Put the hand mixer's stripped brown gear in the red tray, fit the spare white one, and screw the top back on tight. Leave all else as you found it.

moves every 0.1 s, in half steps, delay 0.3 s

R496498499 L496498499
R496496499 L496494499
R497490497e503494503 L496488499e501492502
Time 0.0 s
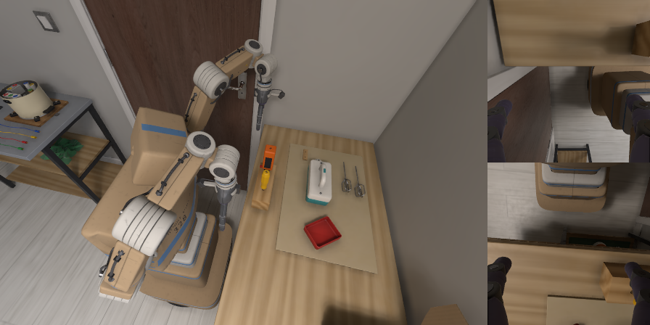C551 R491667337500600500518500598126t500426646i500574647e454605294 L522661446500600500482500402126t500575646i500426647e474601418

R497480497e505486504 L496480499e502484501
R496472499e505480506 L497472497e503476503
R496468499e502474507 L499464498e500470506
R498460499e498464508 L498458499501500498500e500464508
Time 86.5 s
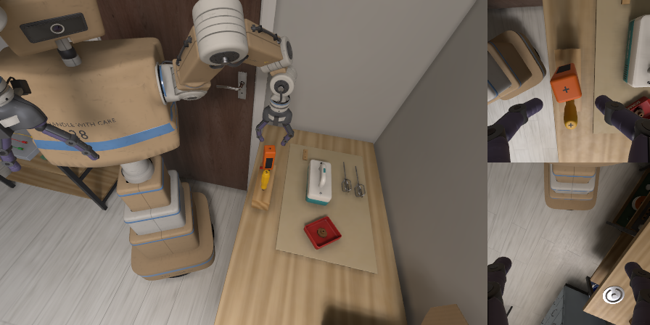C551 R404592323500600500597500522126t500426646i500574647e353531346 L529641389500600501597500478060t500539646i500462647e489542360

hold
hold
hold
hold
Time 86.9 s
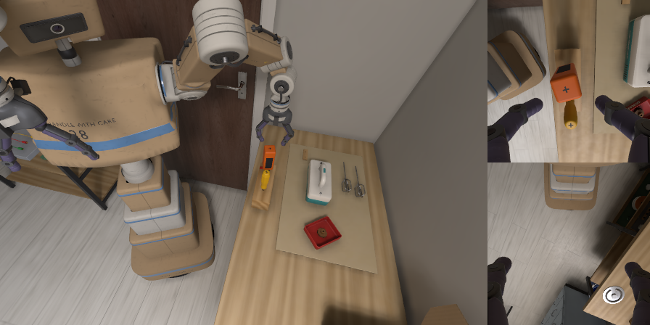C551 R404592323500600500597500522126t500426646i500574647e353531346 L529641389500600501597500478060t500539646i500462647e489542360

done
